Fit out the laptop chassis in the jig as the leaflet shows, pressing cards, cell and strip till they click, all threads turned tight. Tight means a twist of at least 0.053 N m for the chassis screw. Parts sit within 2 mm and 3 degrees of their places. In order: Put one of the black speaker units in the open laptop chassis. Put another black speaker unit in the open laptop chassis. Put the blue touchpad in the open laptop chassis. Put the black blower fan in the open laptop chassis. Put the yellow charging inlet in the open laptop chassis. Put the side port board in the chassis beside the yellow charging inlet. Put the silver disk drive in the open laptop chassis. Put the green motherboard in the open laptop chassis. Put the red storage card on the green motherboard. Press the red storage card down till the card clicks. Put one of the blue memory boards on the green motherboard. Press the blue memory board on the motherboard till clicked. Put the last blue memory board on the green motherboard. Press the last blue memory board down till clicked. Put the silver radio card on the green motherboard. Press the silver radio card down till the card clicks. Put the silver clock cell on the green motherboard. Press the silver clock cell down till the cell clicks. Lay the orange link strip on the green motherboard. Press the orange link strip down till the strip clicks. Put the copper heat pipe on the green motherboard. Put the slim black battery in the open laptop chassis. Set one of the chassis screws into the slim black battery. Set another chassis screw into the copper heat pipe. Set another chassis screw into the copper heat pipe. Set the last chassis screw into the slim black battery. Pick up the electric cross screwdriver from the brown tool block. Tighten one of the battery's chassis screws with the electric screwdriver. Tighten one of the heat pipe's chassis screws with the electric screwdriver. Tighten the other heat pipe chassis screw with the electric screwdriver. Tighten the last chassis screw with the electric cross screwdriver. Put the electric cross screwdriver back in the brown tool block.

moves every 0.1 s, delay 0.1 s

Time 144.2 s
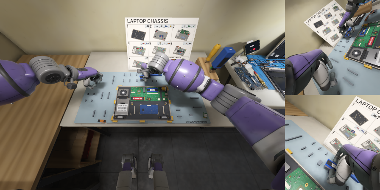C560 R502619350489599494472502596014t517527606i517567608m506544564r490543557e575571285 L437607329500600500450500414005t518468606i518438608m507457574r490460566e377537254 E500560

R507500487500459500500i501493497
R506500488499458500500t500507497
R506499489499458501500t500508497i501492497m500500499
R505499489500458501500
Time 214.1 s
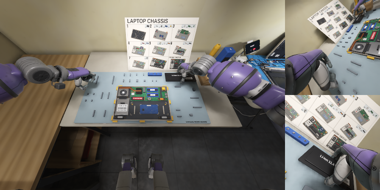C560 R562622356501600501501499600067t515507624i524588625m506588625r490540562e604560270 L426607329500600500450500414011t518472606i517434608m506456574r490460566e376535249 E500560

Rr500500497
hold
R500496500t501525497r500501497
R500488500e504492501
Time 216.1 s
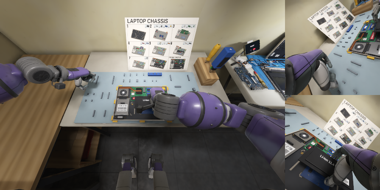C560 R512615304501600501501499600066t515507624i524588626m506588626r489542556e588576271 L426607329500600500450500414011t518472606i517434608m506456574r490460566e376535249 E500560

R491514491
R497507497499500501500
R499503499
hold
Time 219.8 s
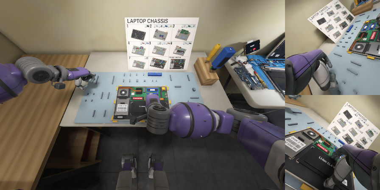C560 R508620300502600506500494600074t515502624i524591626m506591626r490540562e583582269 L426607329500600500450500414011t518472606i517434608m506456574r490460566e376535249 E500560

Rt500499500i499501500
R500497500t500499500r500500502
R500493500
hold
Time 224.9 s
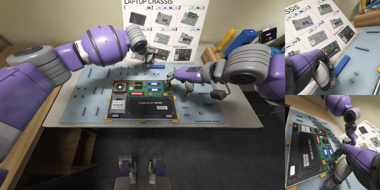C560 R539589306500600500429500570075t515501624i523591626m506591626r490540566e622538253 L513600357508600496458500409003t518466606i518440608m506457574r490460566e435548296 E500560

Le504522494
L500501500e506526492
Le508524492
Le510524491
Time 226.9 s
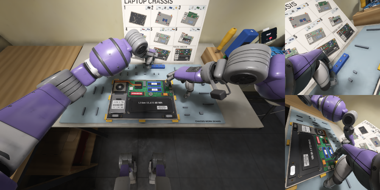C560 R539589306500600500429500570075t515501624i523591626m506591626r490540566e622538253 L514603357508600497458501409003t518466606i518441608m506457574r490460566e440564291 E500560

Li501505500
Lt500502500i501505500
Li500505500
Lt500500499i500501499m500500499
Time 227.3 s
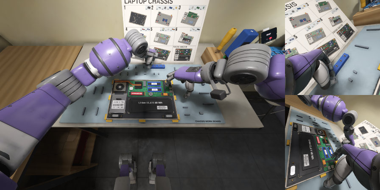C560 R539589306500600500429500570075t515501624i523591626m506591626r490540566e622538253 L514603357508600497458501409000t518464606i519445608m506457574r490460566e440564291 E500560

Lt500496498i500502498m500500497r500500497
hold
Lt500495498i500504498m500500497r500500497
Lm500500497r500500497
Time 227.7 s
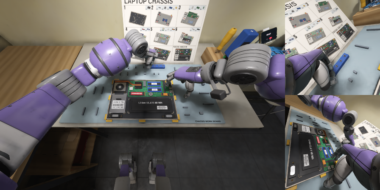C560 R539589306500600500429500570075t515501624i523591626m506591626r490540566e622538253 L514603357508600497458501409000t518464606i519446607m506457572r490460564e440564291 E500560

Lm500500497r500500497
Lm500500497
Lm500500497r500500497
hold
Lm500500497r500499497
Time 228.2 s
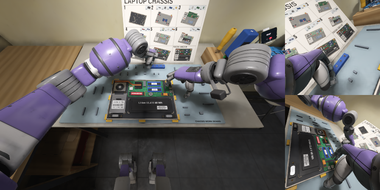C560 R539589306500600500429500570075t515501624i523591626m506591626r490540566e622538253 L514603357508600497458501409000t518464606i519446607m506456568r490460560e440564291 E500560

L499499500
L499497500m500500497
L500495500i501504498m500499498r500499499
L500493499
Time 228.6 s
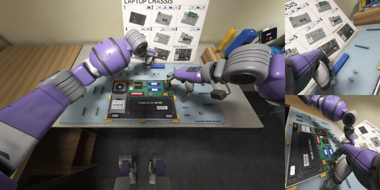C560 R539589306500600500429500570075t515501624i523591626m506591626r490540566e622538253 L514602357508600497458500409000t518464606i519446608m506456565r490459557e440564291 E500560

L499491497
L497490494m500499499r500499499
L493490486500501500500
L490492478
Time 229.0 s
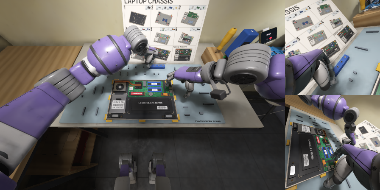C560 R539589306500600500429500570075t515501624i523591626m506591626r490540566e622538253 L513599355508600497458501409000t518464606i519446608m506455563r490458556e439563291 E500560

L487495471500502500500
L484497468499504500500
L483499465499505500500
L483499464499506500500
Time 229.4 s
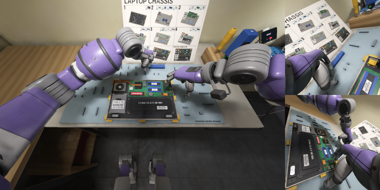C560 R539589306500600500429500570075t515501624i523591626m506591626r490540566e622538253 L508596344508600497455501411000t518464606i519446608m506455562r490457556e429565287 E500560

L483500462499507500500e470500484
L482500463499508501500
L483499464499507501500
L483499463499507500500
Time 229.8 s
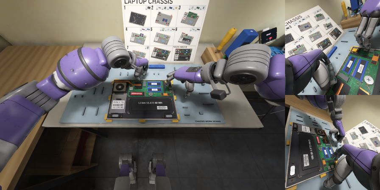C560 R539589306500600500429500570075t515501624i523591626m506591626r490540566e622538253 L501596329507600496447501415000t518464606i519446608m506455562r490457556e417566280 E500560

L482499463499507500500
L482500464499506500500
L483501465500505500500
L484503466500504500500
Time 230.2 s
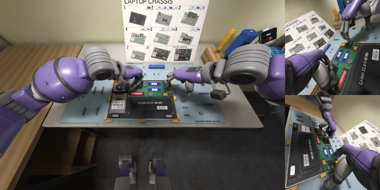C560 R539589306500600500429500570075t515501624i523591626m506591626r490540566e622538253 L494596314507600495439500420000t518464606i519446608m506455562r490457556e406566272 E500560

L487505472
L490508478499501500500
L494511487
L498512495499501500500
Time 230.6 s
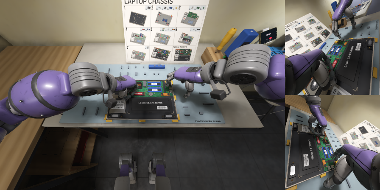C560 R539589306500600500429500570075t515501624i523591626m506591626r490540566e622538253 L488598301507600495436501423000t518464606i519446608m506455562r490457556e398565263 E500560

L500508499
L500503501
hold
hold
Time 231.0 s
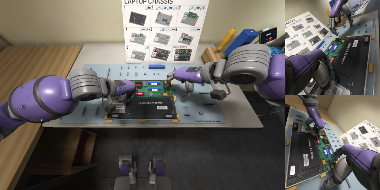C560 R539589306500600500429500570075t515501624i523591626m506591626r490540566e622538253 L487601300507600494436500423000t518464606i519446608m506455562r490457556e398566261 E500560

hold
L500501500
hold
L500503500
L500503501
L500503500
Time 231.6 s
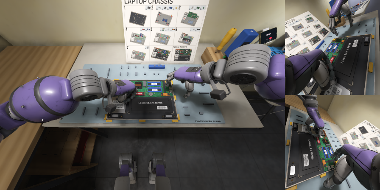C560 R539589306500600500429500570075t515501624i523591626m506591626r490540566e622538253 L487602300507600495436500423000t518464606i519446608m506455562r490457556e398566260 E500560

L500503500
hold
hold
R505501510 Lt501497499
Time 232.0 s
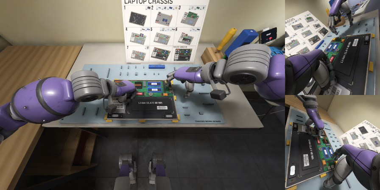C560 R539589306500600500429500570075t515501624i523591626m506591626r490540566e622538253 L487603300507600495436500423000t518464606i519446607m506455562r490457556e398566260 E500560

R510501521 Lt500499500i500501500
R516500534 Lt500501500i500499500
R520500542 Lt500501500i500498500
R523501545 Lt500503500i500497500
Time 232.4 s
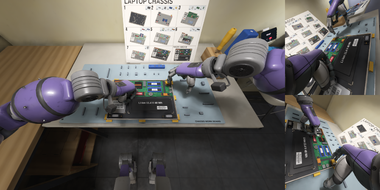C560 R543589314500600500429500570075t515501624i523591626m506591626r490540566e622538255 L487603300507600495436500423000t518465606i519446607m506455562r490457556e398566260 E500560

R523501545500500500500 L501499501i500497500
R520500538e493501514 L503492505t500501500i500497501
R514500529e494499512 L507485512500499500500i499496501m500501502r500501502
R508500516 L514485525500496500500m500502507r500501505e519499525
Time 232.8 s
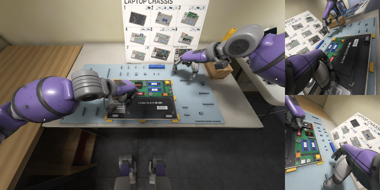C560 R552589332500600499429500570075t515501624i523591626m506591626r490540566e619539261 L488601301507600494436500423003t518467606i519443607m506455562r490457556e398566261 E500560

L521490536500493500500i499498500m500502507r500501506e528503531
L524495540500490500500m500501507r500501505e533505530
L523497540501488500500m500500505r500501505
L522497538501487500500m500500502r500501504
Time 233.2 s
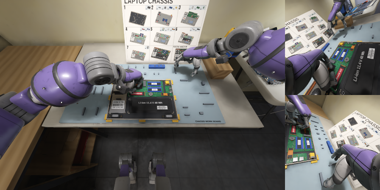C560 R554589336500600500429500570075t515501624i523591626m506591626r490540566e618539262 L496597314507600495443500418003t518466606i518440608m506457570r490458561e409567273 E500560

L521498537501486500500m500500502r500501503
L521498537501486500500m500500502
L521499536501486500500r500500501
L521498537501486500500
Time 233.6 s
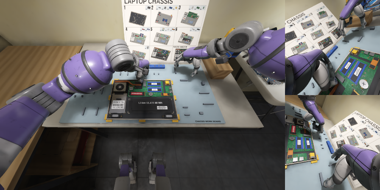C560 R554589336500600500429500570075t515501624i523591626m506591626r490540566e618539262 L505596330508600496460500408003t518466606i518440608m507457573r490460565e423569282 E500560

L522498539501487500500m500499501
L523499541501489500500e539489518
L524502541501491500500
L519507533501494500500
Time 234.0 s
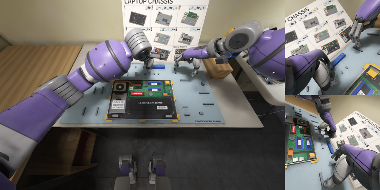C560 R554589336500600500429500570075t515501624i523591626m506591626r490540566e618539262 L514595346509600498477500403003t518466606i518440608m507457574r490460566e439566289 E500560

L512511522501497500500
L506509512
L502505505
L500502501
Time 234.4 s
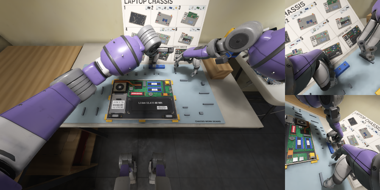C560 R554589336500600500429500570075t515501624i523591626m506591626r490540566e618539262 L519599357508600498483500401003t518466606i518440608m507456575r490460566e449564292 E500560

hold
hold
hold
L500506499
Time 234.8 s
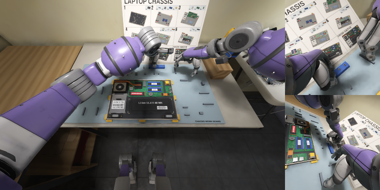C560 R554589336500600500429500570075t515501624i523591626m506591626r490540566e618539262 L520599357509600499483500401003t518466606i518440608m507456575r490460566e449564292 E500560

L500511499
L499511499
L499508500
L500505500
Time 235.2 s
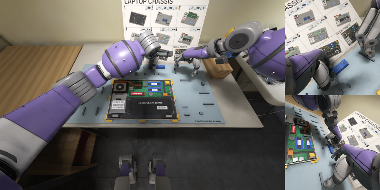C560 R554589336500600500429500570075t515501624i523591626m506591626r490540566e618539262 L519603357509600499483501401003t518466606i518440608m507456575r490460566e449566291 E500560

hold
L500502500499500500500
Lt500500501
hold
Lt500498501i500502501
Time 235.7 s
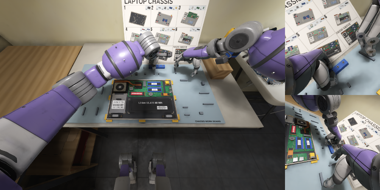C560 R554589336500600500429500570075t515501624i523591626m506591626r490540566e618539262 L519603357509600499483500401003t518466606i518440607m507456575r490460566e449566291 E500560

Lt500496501i500504501
L501502500t500496500
Li501505500
Lt500502500i501505500
Li501505500
